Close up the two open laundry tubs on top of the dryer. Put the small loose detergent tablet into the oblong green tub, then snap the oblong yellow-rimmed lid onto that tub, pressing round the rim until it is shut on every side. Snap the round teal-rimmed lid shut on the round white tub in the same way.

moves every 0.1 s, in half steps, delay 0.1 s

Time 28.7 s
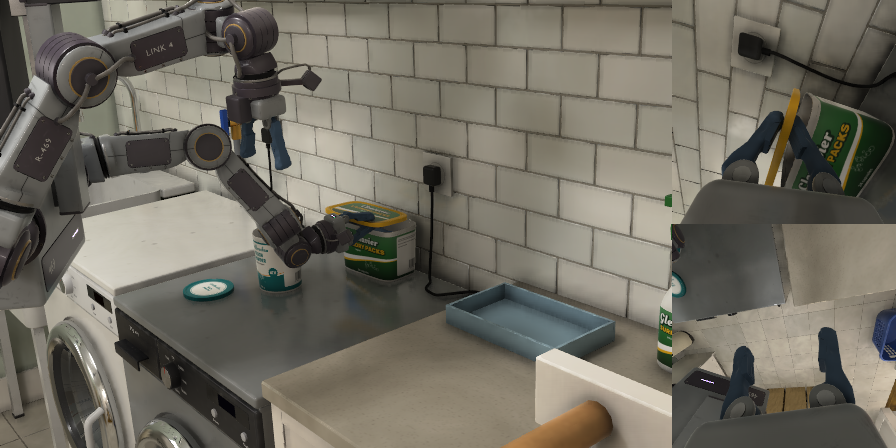C518 R469572551502599510565506424072e412531527 L511633669588488545510599507003e433583640

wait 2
L500508498
L500516498
L500522498500502500500
L502520498
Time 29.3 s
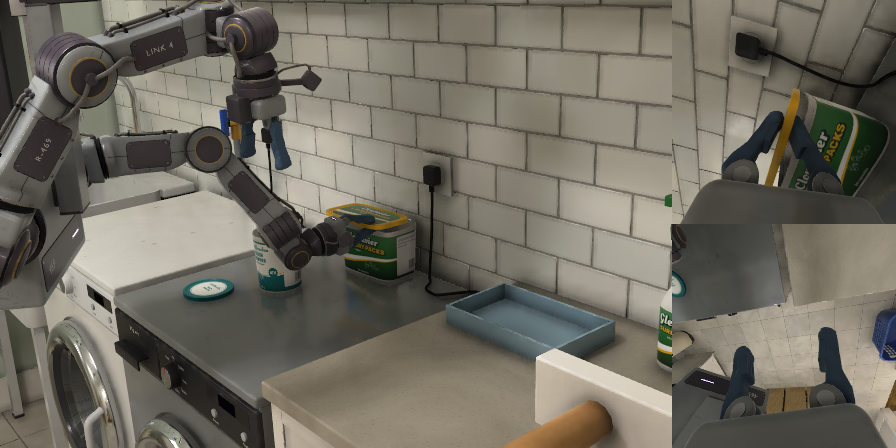C518 R469572551502599510565506424072e412531527 L511635669588488545510599507003e433584640

L502514498
hold
hold
hold
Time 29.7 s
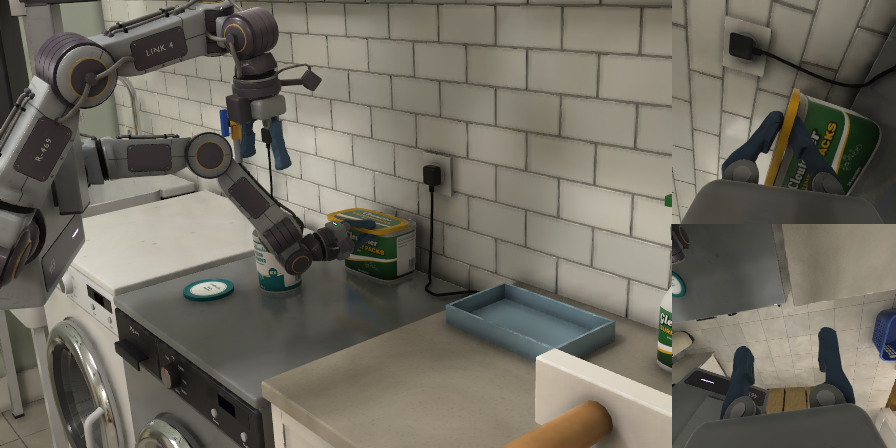C518 R469572551502599510565506424072e412531527 L512637668589488545510599507003e433587640

L500500500500500500536
hold
hold
hold
hold
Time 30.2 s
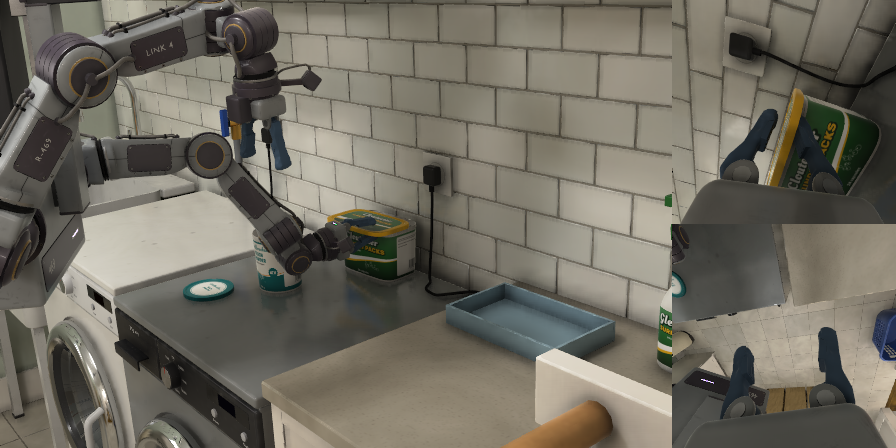C518 R469572551502599510565506424072e412531527 L512637668589488545510599507020e433587640

hold
hold
hold
hold
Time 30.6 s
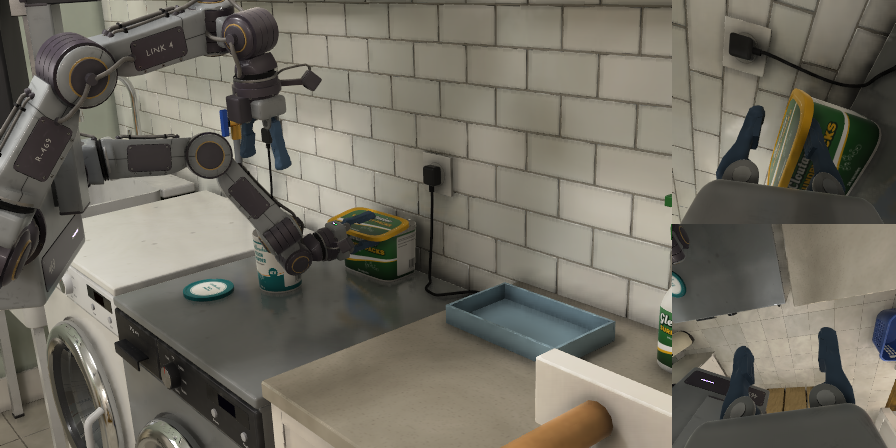C518 R469572551502599510565506424072e412531527 L512637668589488545510599507042e433587640

L498504502
L498510502
hold
L492506497
L462502483500498500500
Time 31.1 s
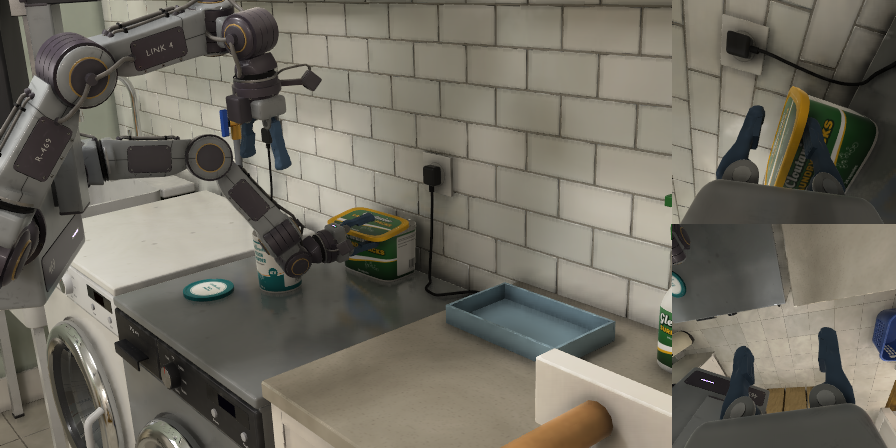C518 R469572551502599510565506424072e412531527 L511639669589488545510599507042e433588640

L432500466
L438500467
L466496483500500502500
L487494508495494507500e494482513
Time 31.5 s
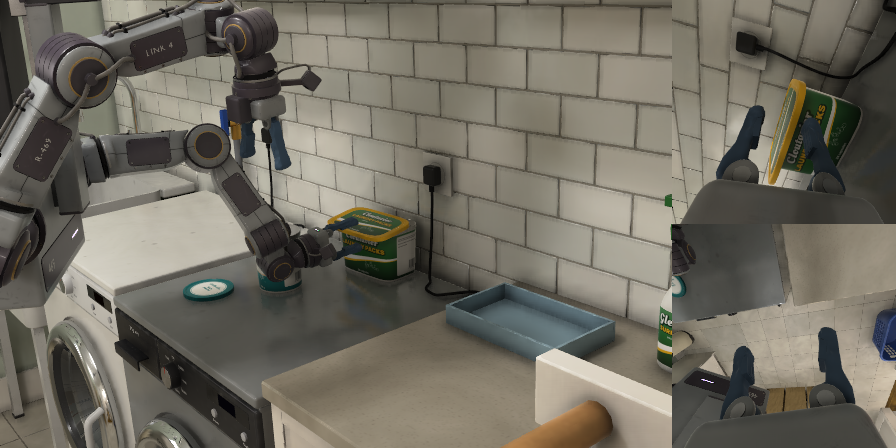C518 R469572551502599510565506424072e412531527 L502639664588489546509599507042e432585644

L486490526488486516500e493468519
L481488536483480522500e486458530
L478488539482478526500
L481488538480478526500
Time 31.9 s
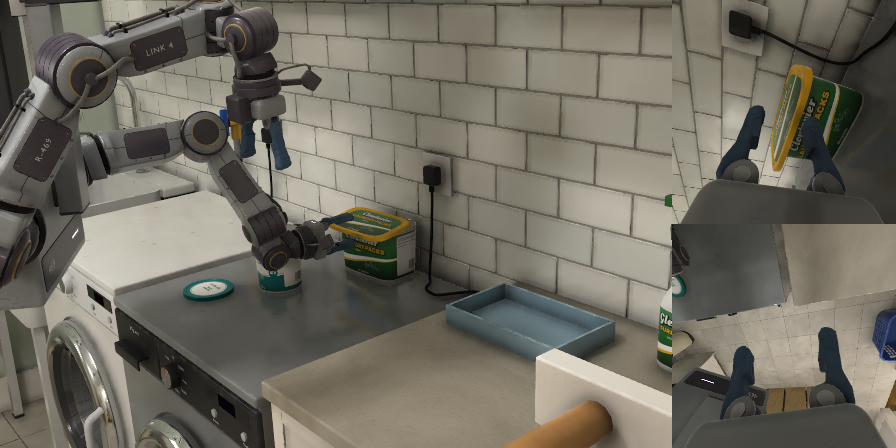C518 R469571551502599510565506424072e412531527 L499637668585501553499600500042e431580647

L481488536483480524500
L487492524488486516500
L494494513
L508496513
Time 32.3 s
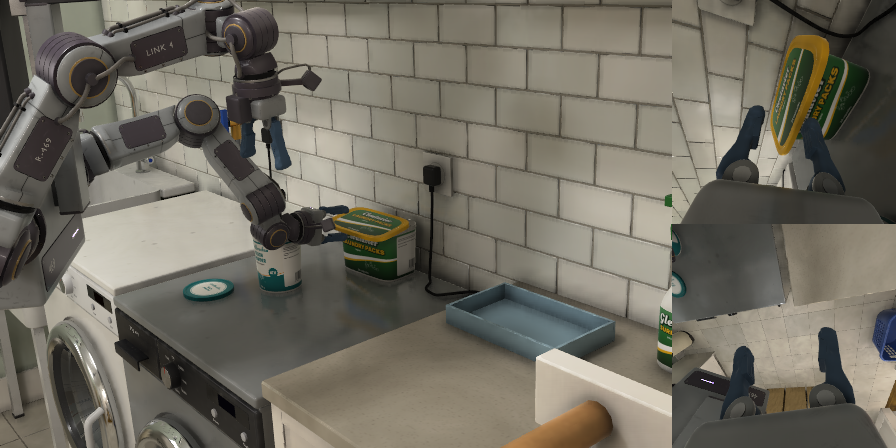C518 R469572552502599510565506424072e412531527 L496635674578516561487599490042e427573653

L522494519
L531494524
L533494525
L526496520
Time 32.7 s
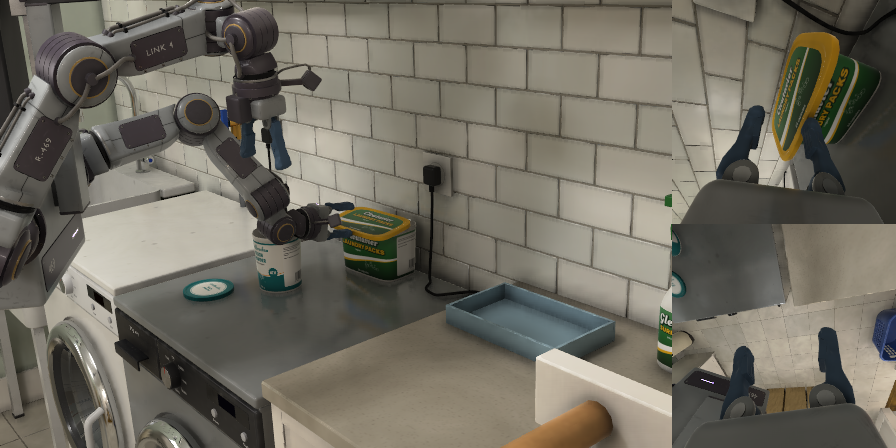C518 R469572551502599510565506424072e412531527 L500635677577517561486599490042e427572652

L516498514
L509498507
hold
hold
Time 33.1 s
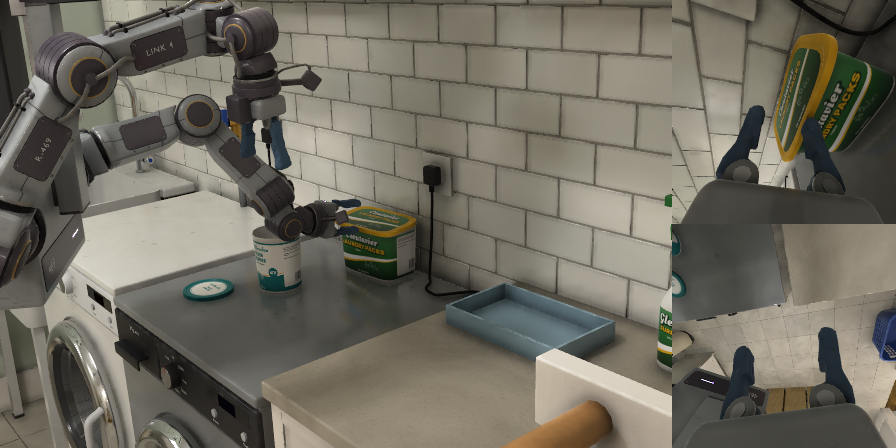C518 R469572551502599510565506424072e412531527 L503634680577517561486599490042e428572651

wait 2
L502500502
L505500505
L507502505
L507500505
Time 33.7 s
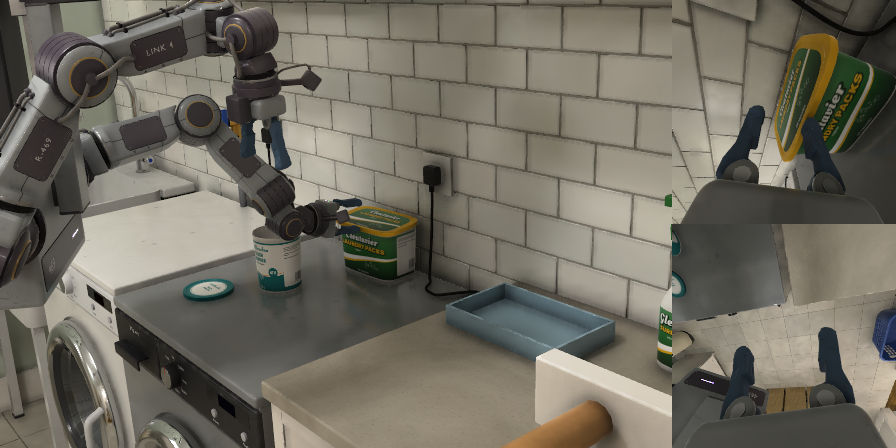C518 R469572551502599510565506424072e412531527 L503634680577517561486599490042e428572651

hold
L502500502
hold
hold
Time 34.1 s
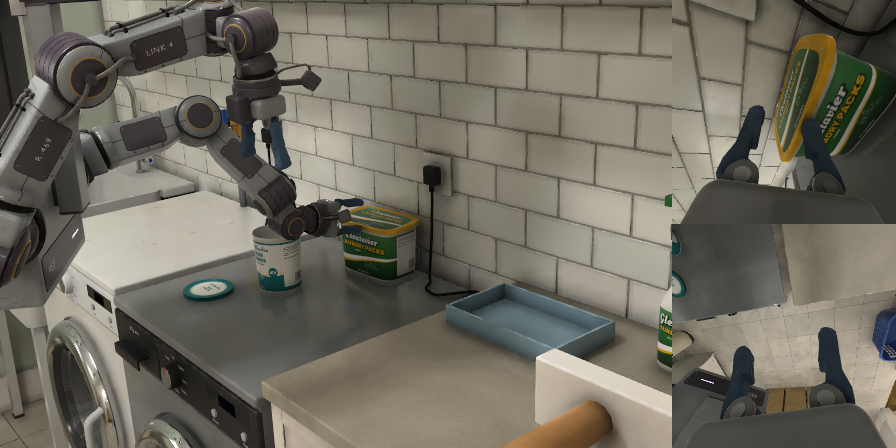C518 R469572551502599510565506424072e412531527 L504634681577517561486599490042e428573651

L496500497
L493500493
L493500493
hold
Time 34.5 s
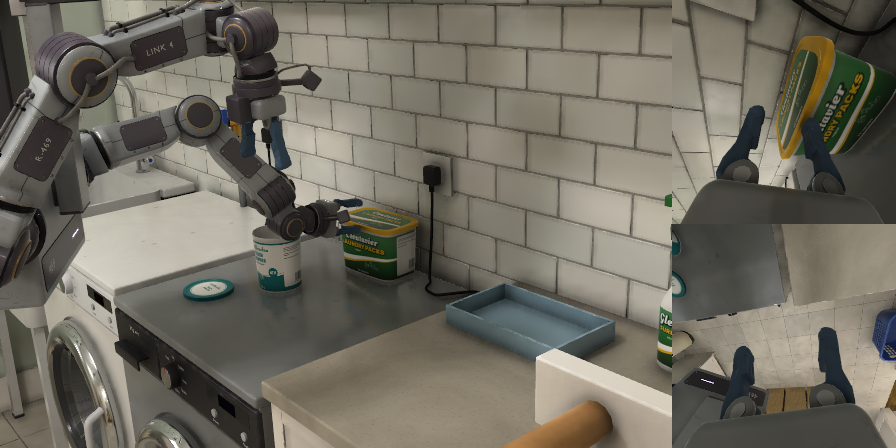C518 R469572551502599510565506424072e412531527 L503634680577517561486599490042e428573651

hold
hold
L498468498492508511460
L498442498487518522460
L513454512481524532460
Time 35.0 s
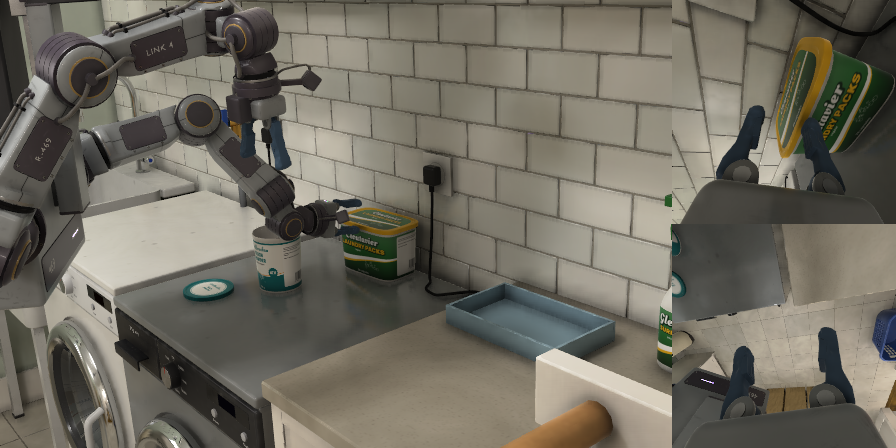C518 R469572551502599510565506424072e412531527 L503633679578519560485598489042e427571651

L530490530481526534460
L543518540481526534500
L549524543481526532500
L546528545481526532500
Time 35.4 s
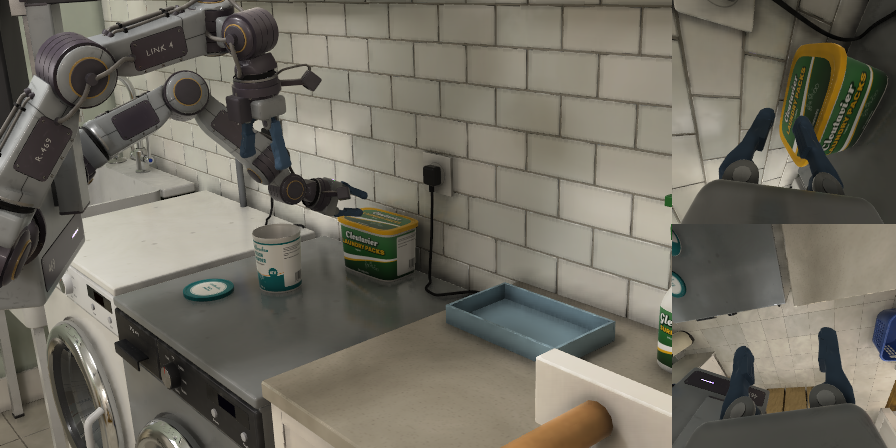C518 R469572551502599510565506424072e412531527 L507629683580540546465592482018e423561654

L543530542482524530500
L528532528489518521500
L512534514494510511500
L504536503
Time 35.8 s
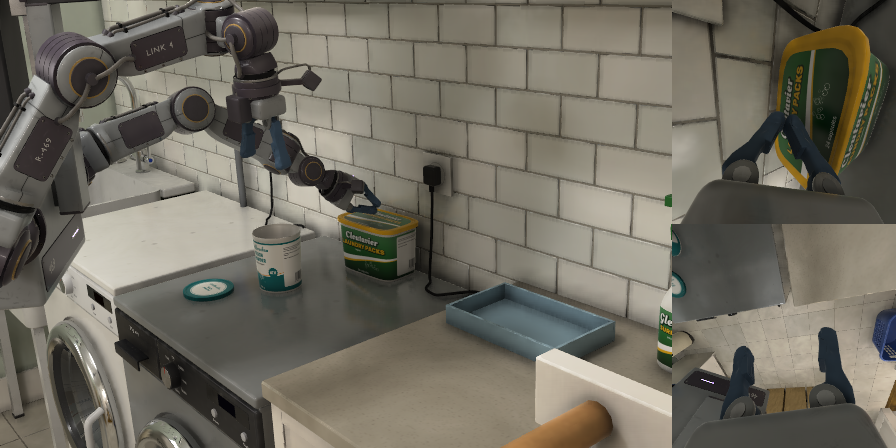C518 R469571552503599510565506424072e412531527 L515634691576557530447582479000e424569657

L500536500
L500524500
hold
L496522499
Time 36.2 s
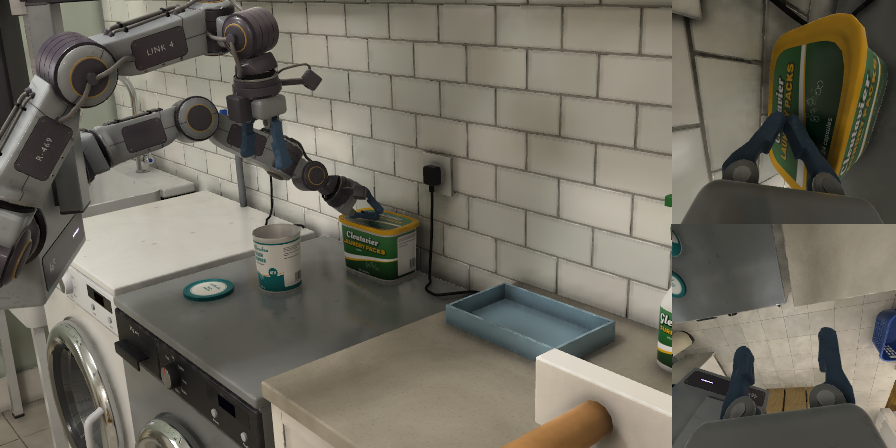C518 R469571552503599510565506424072e412531527 L516638691577558528446582480000e425573657

hold
hold
L498498500
L502476502
L513470510
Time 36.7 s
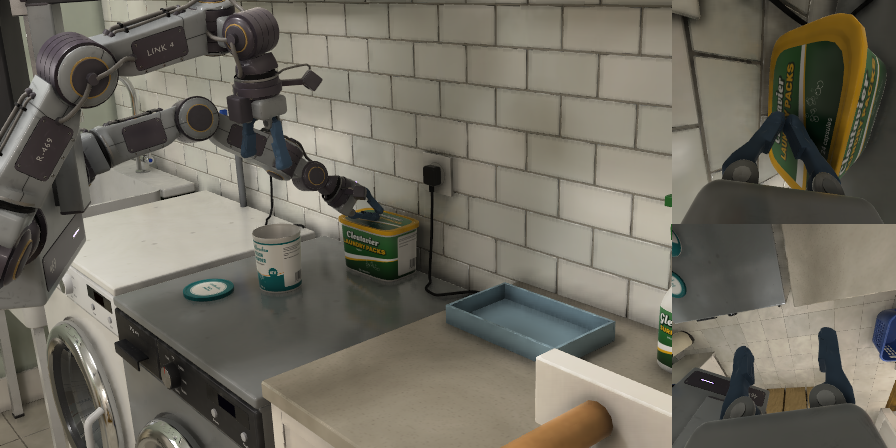C518 R469572552502599510565506424072e412531527 L516637691576558528445581479000e425573657

L527474522
L533494525
L527512522
L514532512
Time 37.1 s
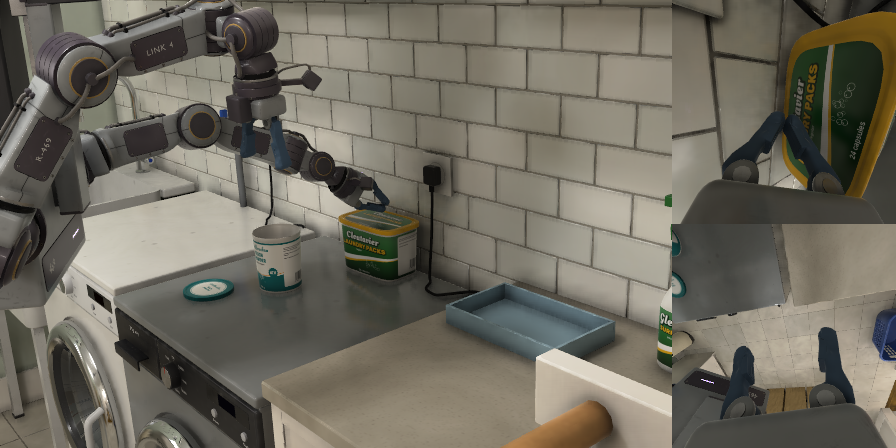C518 R469571551503599510565506424072e412531527 L520634695576559528445581479000e426576656

L505546507
L500540502
L498522500
L494500497
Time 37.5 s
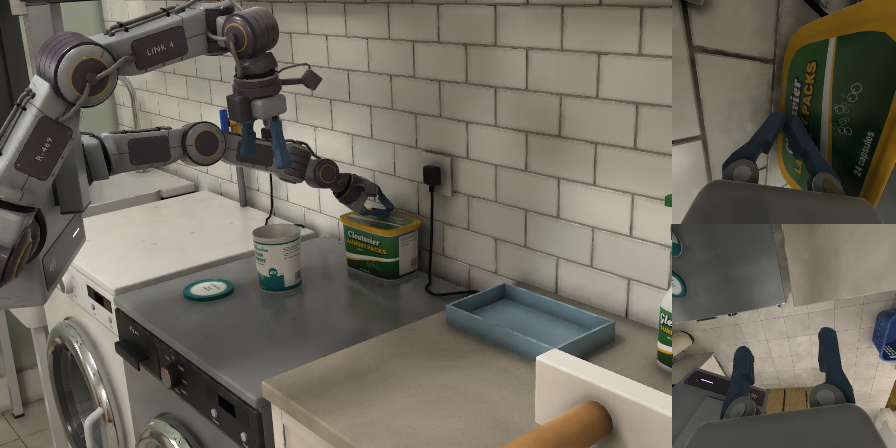C518 R469571552503599510565506424072e412531527 L522638696577557528446582480000e427585656

L488478500
L455470516
L425472534
L409492542
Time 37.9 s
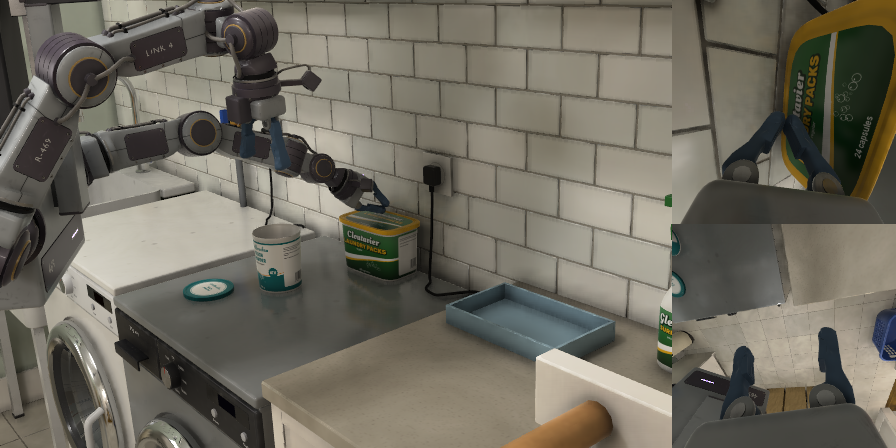C518 R469572551502599510565506424072e412531527 L518634697576558528445581480000e426580657

L414514535e456448540
L443536520e479488523
L470546510
L490538503
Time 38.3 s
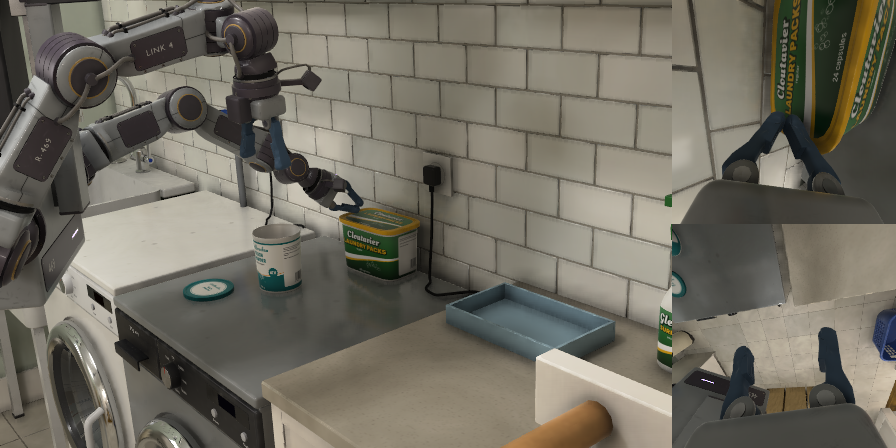C518 R469572551502599510565506424072e412531527 L505637703576558528445581480000e418569665

L494522501
L496500501
L497478494
L504470458
